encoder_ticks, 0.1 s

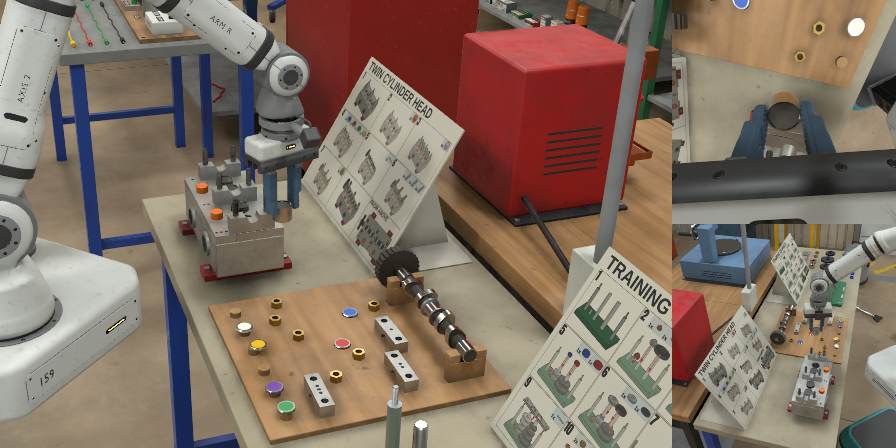R joints -52 15 116 0 49 78, 331 352 173, 1 0 -100, -42 -91 -1, 31. Torso joints 491. Base. Camera 1042 -884 871, -40 80 -46, 89 46 2
1451,2214,3369,2045,2605,2933,31,491,0,0,2048

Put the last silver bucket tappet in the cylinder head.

1368,2206,3359,2048,2627,3104,0,491,0,0,2048
